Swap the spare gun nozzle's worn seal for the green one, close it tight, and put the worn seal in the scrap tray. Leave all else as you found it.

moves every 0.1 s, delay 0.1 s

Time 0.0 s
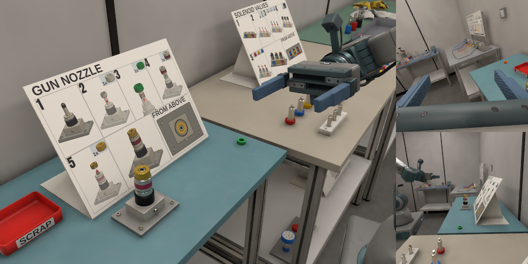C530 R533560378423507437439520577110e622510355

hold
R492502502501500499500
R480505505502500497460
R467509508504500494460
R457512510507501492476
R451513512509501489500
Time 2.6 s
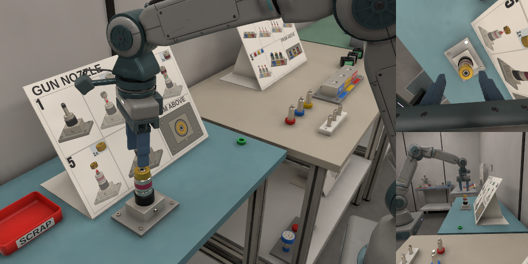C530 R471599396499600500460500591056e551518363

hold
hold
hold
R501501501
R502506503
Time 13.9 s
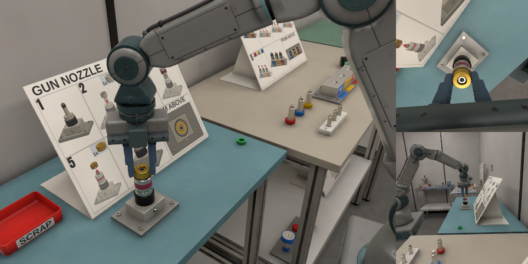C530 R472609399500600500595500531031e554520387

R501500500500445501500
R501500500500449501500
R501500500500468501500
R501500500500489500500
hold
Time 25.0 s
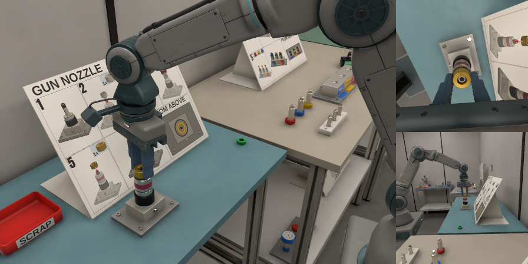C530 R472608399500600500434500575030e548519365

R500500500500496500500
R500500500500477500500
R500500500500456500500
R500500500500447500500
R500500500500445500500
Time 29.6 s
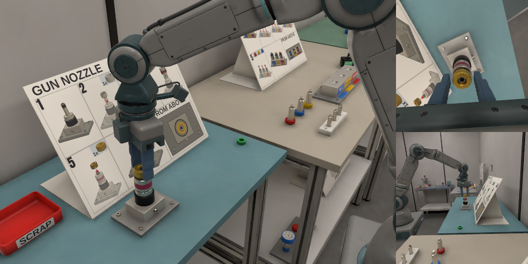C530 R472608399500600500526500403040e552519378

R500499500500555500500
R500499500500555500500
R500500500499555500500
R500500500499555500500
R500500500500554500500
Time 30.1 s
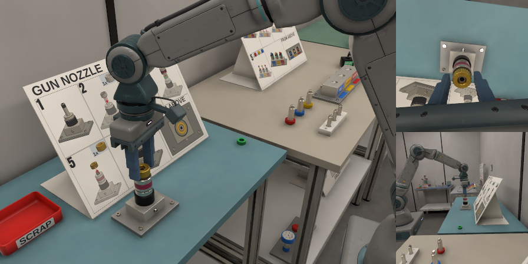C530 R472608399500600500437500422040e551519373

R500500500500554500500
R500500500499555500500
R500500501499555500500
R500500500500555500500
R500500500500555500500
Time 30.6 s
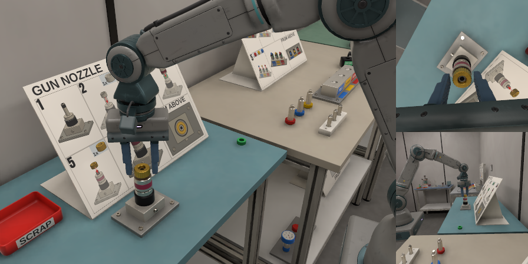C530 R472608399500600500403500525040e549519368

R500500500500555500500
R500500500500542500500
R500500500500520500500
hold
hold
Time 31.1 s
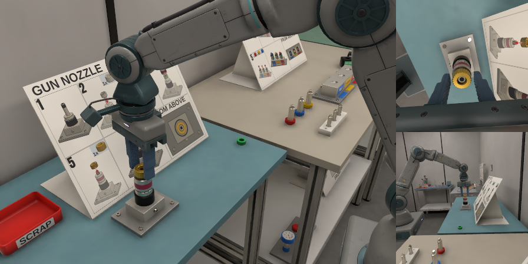C530 R472608399500600500434500575040e548519365

R500500500500500500460
hold
hold
hold
R500500501500487500500
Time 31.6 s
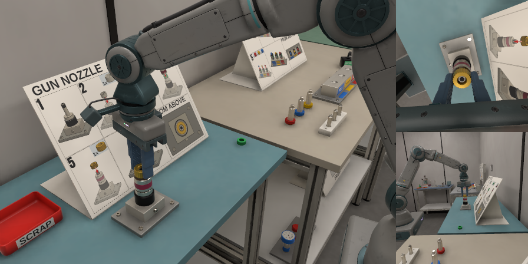C530 R472608399500600500432500574030e548519365

R500500501500465500500
R500500500500450500500
R500500500500446500500
R500500500500445500500
R500500500501445500500
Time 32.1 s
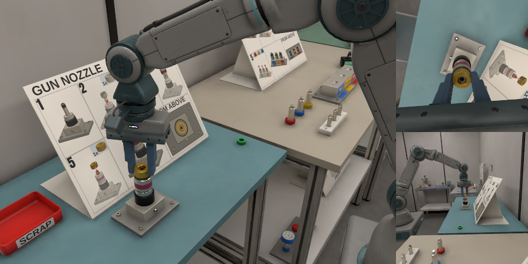C530 R472608399500600500400500498030e550519370

R500500500501445500500
R500500500500445500500
R500500500500445500500
R500500500501445501500
R500500500501445501500
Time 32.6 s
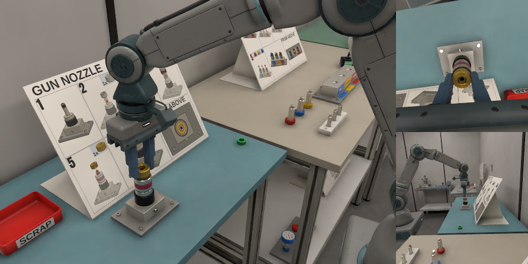C530 R472608399500600500451500413030e551519375

R501500500500445500500
R501500501500445500500
R501500501501445500500
R501500500501445500500
R501499500501445501500
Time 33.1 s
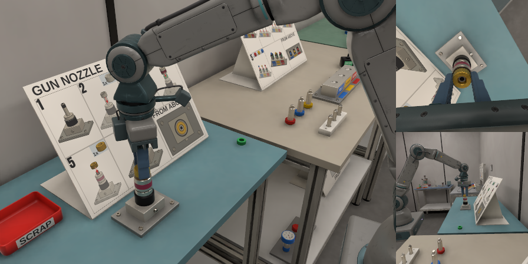C530 R472608399500600500551500414030e552519380

R501499500501445501500
R501499501501445501500
R501498501500446501500
R501498501501446501500
R500498500501445501500
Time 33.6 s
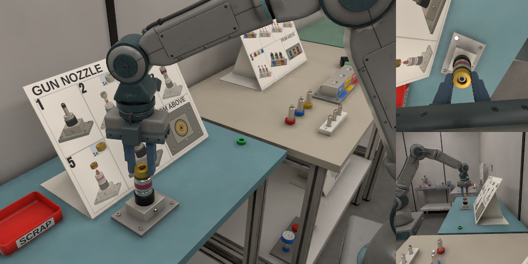C530 R472608399500600500600500500030e554520385

R500497500500445501500
R501498500500445500500
R501499501500445500500
R500499500500458500500
R500499500500480500500
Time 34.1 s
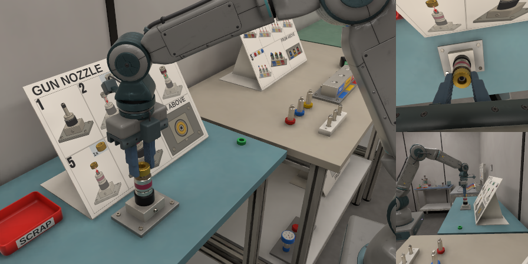C530 R472607399500600500554500584030e555521391

hold
hold
R501493500
R501486499
R503487493500499501500
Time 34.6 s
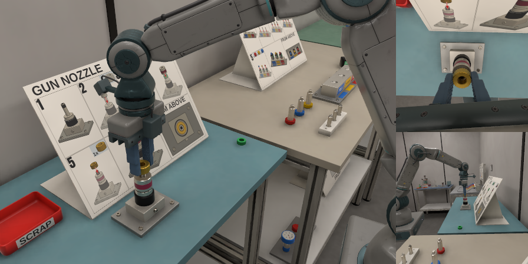C530 R472604398501600500553500585030e556520391

R506494485
R512504473500498500500
R515513465
R516522463500498499500
R515530466500497499500
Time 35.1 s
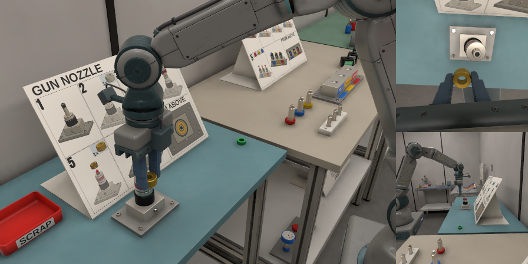C530 R479610382500600500549500587030e559517385

R511538473500497500500
R508542481499497500500
R505540489499498500500e485508501
R503534495500498500500
R501524498
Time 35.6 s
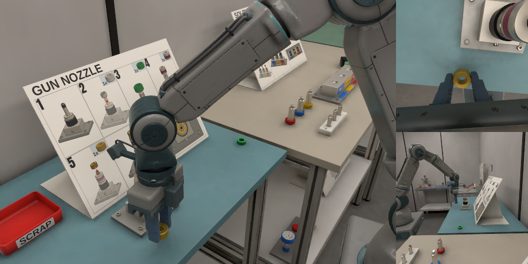C530 R482631374501600500545500589030e553520384

R500516500
R500509500
R501505500
hold
hold
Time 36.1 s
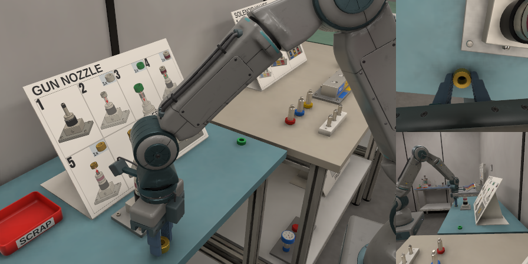C530 R482634374501600500545500589030e550522385

R500500500
hold
hold
hold
R500500500500500500515
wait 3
R500497501501501502513
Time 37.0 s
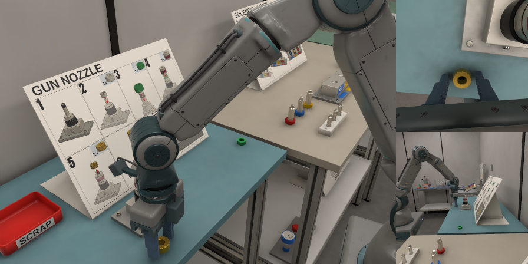C530 R482634374501600500545500589045e550522385

R499490502503504504500
R499482503506507507500
R497474505508509510500
R496470507509510511500
R494469511510511512500
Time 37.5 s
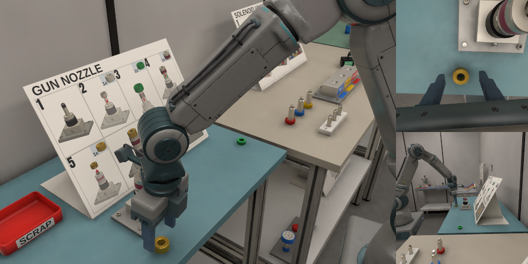C530 R481625376489599511555497583058e559515377

R493470513510511512500
R493471516510511511500
R491473521510511511500
R490476524511511512500
R490479526511511512500
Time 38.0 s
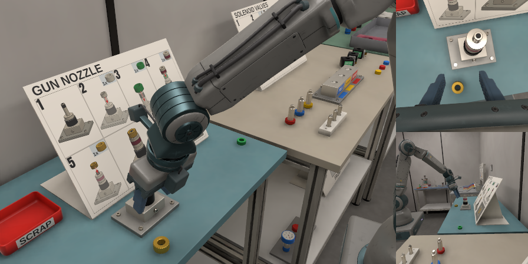C530 R477609385473590533572496569058e568511369

R489482527510511512500
R489488526509510510500
R492495520507507508500
R496500513505505505500
R499501506
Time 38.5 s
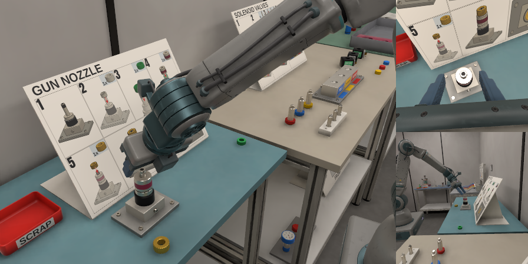C530 R472603398465577554584500555058e567511368

hold
R500500500
R500500500500500501500
hold
hold
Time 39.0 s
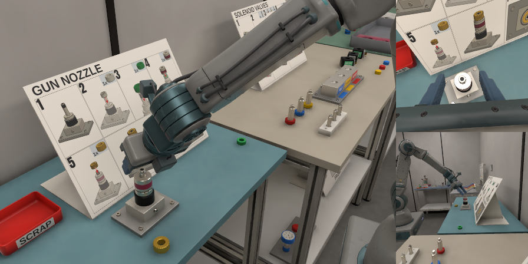C530 R472603399465576554584500554058e567511368

R499506501
R498513503500500500492
R497518503
R498519502
R499516501
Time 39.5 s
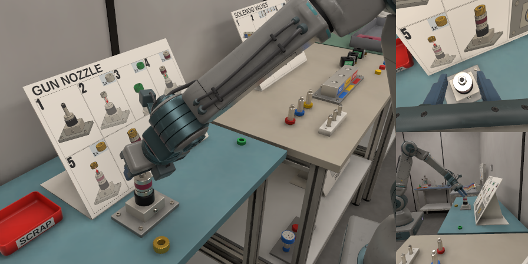C530 R471611400465576554584500554050e562513369

R500512501
R500507500
R500504500
R500502500
hold
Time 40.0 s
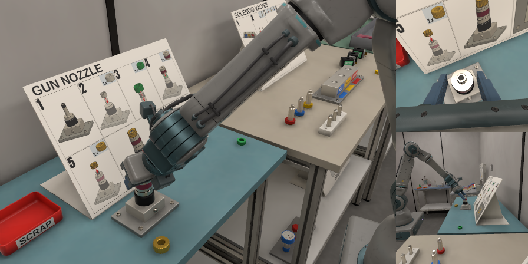C530 R471614400465576554584500554050e560514369

hold
R501500500500500500460
R501500500500500500460
R500500500500500500462
hold
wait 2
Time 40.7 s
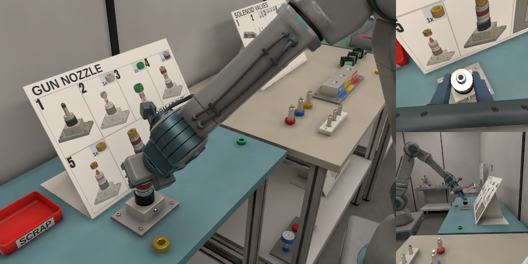C530 R471614400465576554584500554035e560514369

R500494500
R500488500
R500483500
R500479501
R500476500
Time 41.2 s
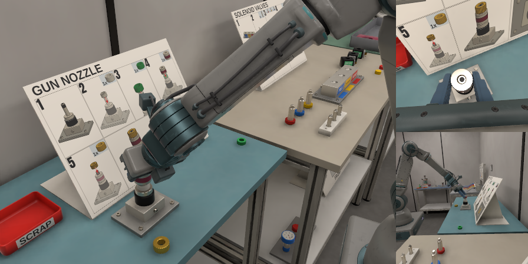C530 R471606400465576554584500554035e564512369

R501477501500499500500
R505483504500496500500
R510491509500492500500
R517498514500487500500
R522504518500484500500
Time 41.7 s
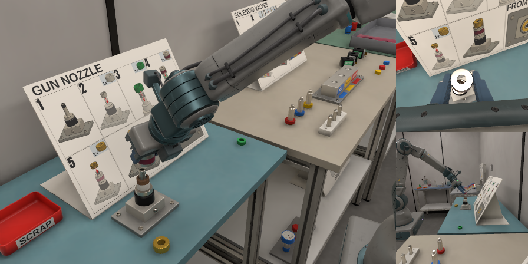C530 R477601404457576548575500566035e574509367

R524509520500483500500
R524513520500483500500
R522517518500483501500
R520519516500483501500
R515517511500487500500
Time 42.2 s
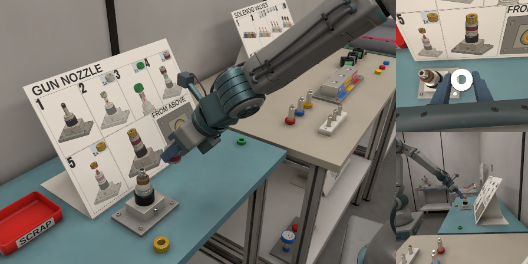C530 R488608413445576533552500585035e583508367

R509513507501491500500
R506511505500493499500e500501514
R506511505500493499500e501502518
R507513506500492500500e502503522
R507521505500488501500e498505528
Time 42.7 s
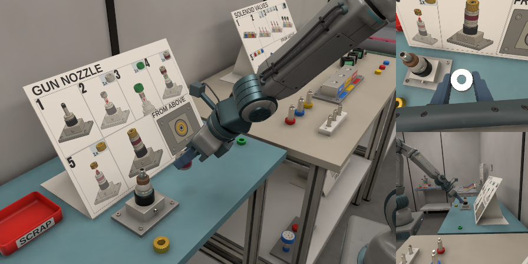C530 R492616416440576524537500593035e583508374

R507529504500485500500e492508534
R505531502499485500500e489510534
R503527501499488500500e489510530
R501520500500493500500e488508520
R500515500
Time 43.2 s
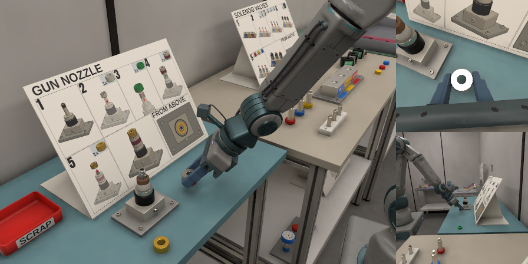C530 R494629417436576510517501599035e578513390

R500509500
R501505500
hold
hold
hold
R500500500500500500515
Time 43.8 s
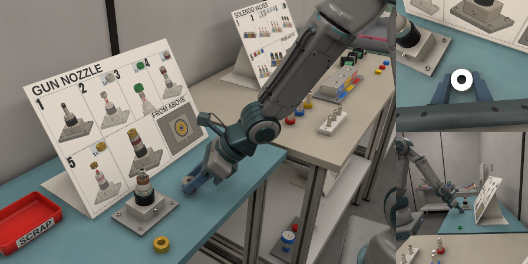C530 R494632417436576510516500599035e576514391

hold
hold
hold
R502494500500502500500
R504483498500506500500
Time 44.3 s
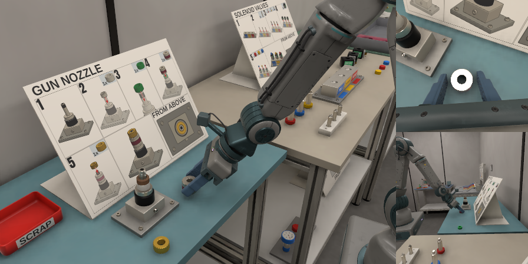C530 R494631417436576511518500598050e576513390

R504470494500510500500
R499460489500515500497
R493461486500516500500
R489470486500512499500
R488479488500509499500
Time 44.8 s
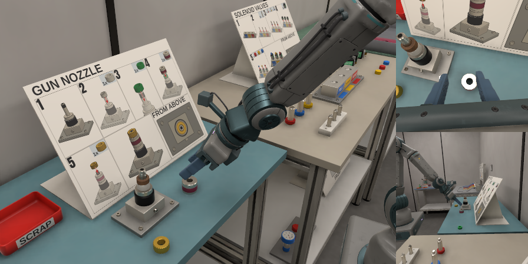C530 R493615412440576525539500592047e585507370

R488481489500509500500
R484480485500511500500
R475476479500515500500
R469477477500517500500
R468484478500516500500
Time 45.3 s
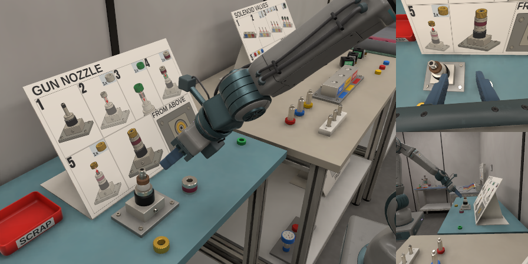C530 R481602402449577539561500579047e583507367

R473496485500513500500
R481507494500510500500
R489510499500506500500e480506508
R495506500
R499501500
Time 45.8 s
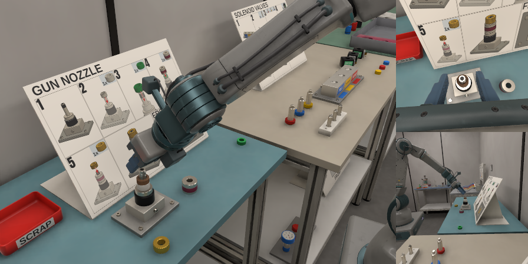C530 R472603399456576547573500568047e571510373

hold
hold
R499505502
R499510503500500500493
R499514503
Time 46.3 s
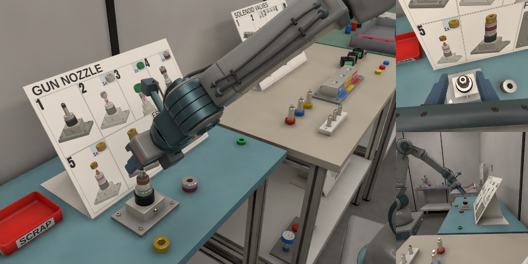C530 R471604399456576547573500569047e570511374

R499513502
R499512502
R500510501
R500506500
R500503499
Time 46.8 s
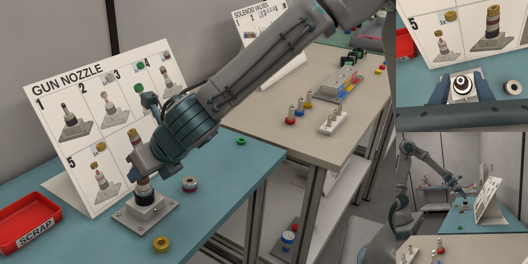C530 R471611400456576547573500569040e567512376

R500501500
hold
R500500500500501500460
R500500500
hold
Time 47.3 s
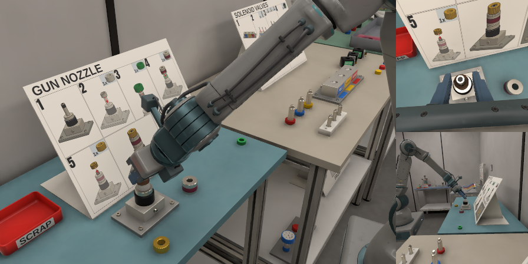C530 R471611400456576547573500568024e566512376

hold
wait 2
R501496501
R501491501
R501485501
R501483501
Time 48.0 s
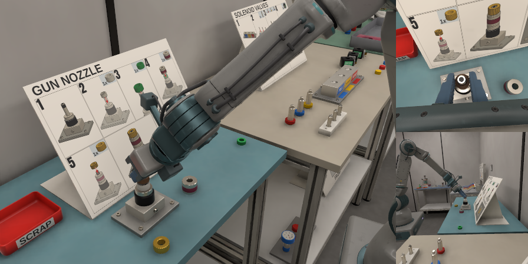C530 R471608400456576547573500568024e568512375

R501481501
R500481500501500500500
R496487494
R490496486
R482508476
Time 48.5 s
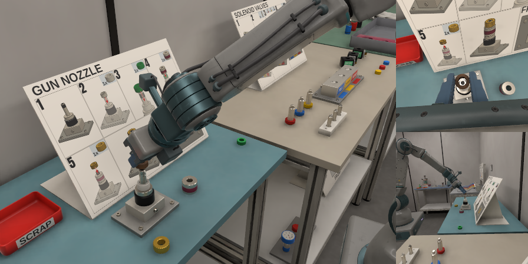C530 R469601397456576547573500568024e570511373

R477517469500499500500
R475524467
R476530468
R479535471
R482539476500499500500
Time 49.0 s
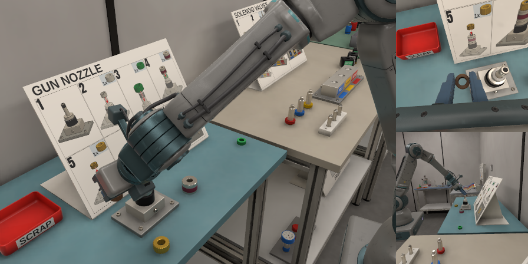C530 R456615381456576547573500569024e550519375

R489539484
R495534492
R499525497
R500516499
R500509500
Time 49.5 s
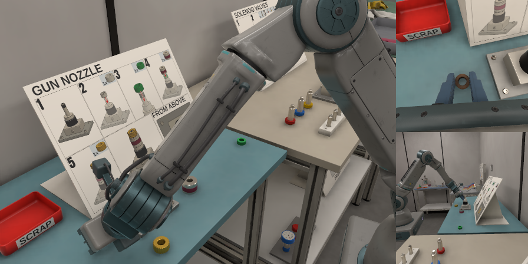C530 R452631376455576547572500569024e538527375

R500505500
hold
hold
R500501500500499500516
hold
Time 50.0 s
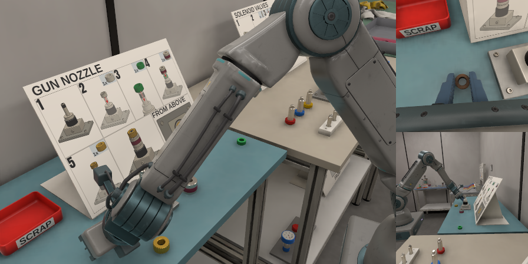C530 R452632376455576547571500570040e537528375

hold
hold
R501493501499502500508e504498504
R503480502499504500500
R510468505500506500500
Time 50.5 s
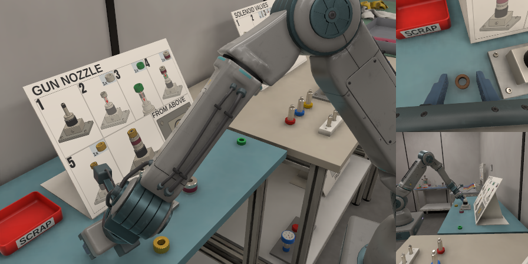C530 R453627377457576548574500567048e540526375

R518460507500508500500
R527461513500510500500
R535466518500511500500
R541474523500511499500
R544482527500510499500
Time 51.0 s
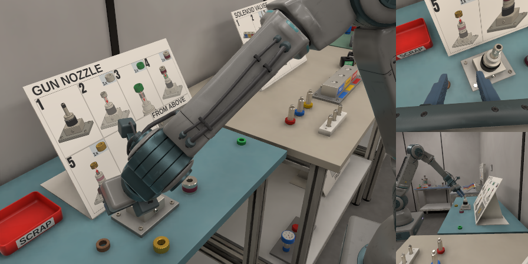C530 R469610384465576554584500554048e559515372

R544488531500510500500
R543492533500511500500
R542496534500511499500
R541499536500510499500
R539501539500510500500
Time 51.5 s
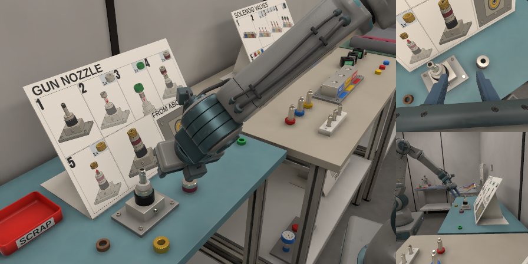C530 R493606401476577560593500537048e578509367

R538502540500511500500
R535505541500511500500
R533506542500510500500
R532508544500510499500
R530508545501510499500
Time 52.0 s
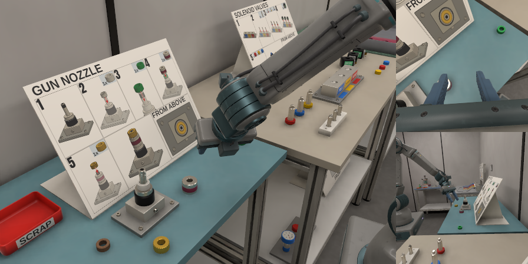C530 R515609426490577563599500516048e584507366

R527510545500510500500
R525511546500510500500
R523512547500510500500
R520513547500511500500
R517515547501511500500
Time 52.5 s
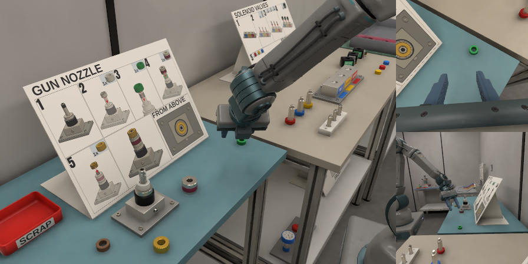C530 R528616451502577564600500496048e579509376

R514517546501510500500e484510534
R510518538500508500500
R507517527500506500500
R503512514501504500500
R501505505
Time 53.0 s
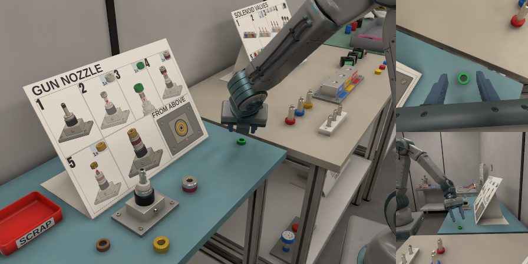C530 R533624466510577563599500484048e572514390

hold
hold
hold
R500505502
R501510504500500500492
R501513504
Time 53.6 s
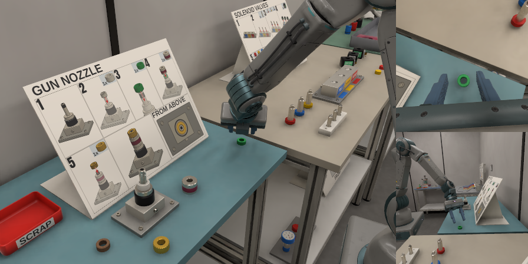C530 R533626467510577564599500484048e571515392

R501514502
R501513501
R501510501
R500506501
R500503500
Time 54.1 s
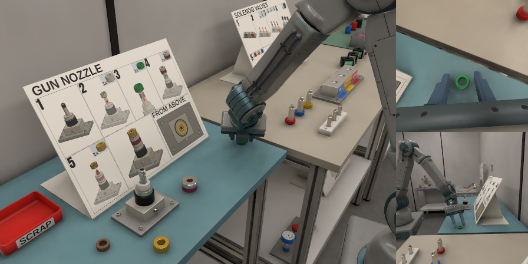C530 R533632468510577564599500484040e568518396

hold
hold
R500500500500500500460
hold
hold
